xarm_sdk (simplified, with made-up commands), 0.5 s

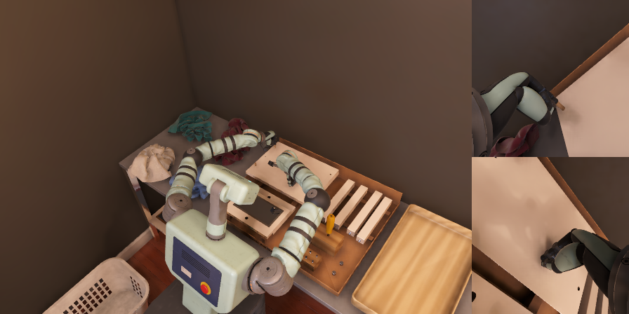R 626 47 81, -26 0 -97, 97 0 -26, 0, tips 11 33 104, 18 39 104, 4 40 105. L 789 261 99, 33 -9 -94, -94 -2 -33, 0, tips 18 -37 67, 14 -42 105, 5 -36 63. Base. Camera -332 -604 1373, 50 52 -69, 65 -75 -9
right.set_servo_cartesian([625.8, 46.6, 80.7, -165.2, -0.1, 90.1])
right.set_gripper_position(0)
right.move_thumb(11.2, 32.6, 103.9)
right.move_index(18.3, 38.8, 104.4)
right.move_middle(3.6, 40.3, 104.6)
left.set_servo_cartesian([788.9, 260.7, 98.7, -160.5, -5.3, -90.7])
left.set_gripper_position(0)
left.move_thumb(18.0, -37.2, 67.4)
left.move_index(14.2, -41.6, 105.1)
left.move_middle(5.4, -36.3, 62.7)
base.move(0.0, 0.0, 0.0)

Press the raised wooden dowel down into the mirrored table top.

right.set_servo_cartesian([626.3, 46.8, 78.2, -165.1, 0.0, 90.1])
right.move_thumb(11.2, 35.3, 103.0)
right.move_index(18.9, 41.7, 104.3)
right.move_middle(3.6, 41.0, 104.4)
left.set_servo_cartesian([789.5, 261.0, 93.0, -160.8, -5.2, -90.7])
left.move_thumb(18.4, -37.7, 67.6)
left.move_index(14.4, -41.1, 104.6)
left.move_middle(5.7, -36.2, 62.5)
base.move(0.1, 0.0, 0.0)
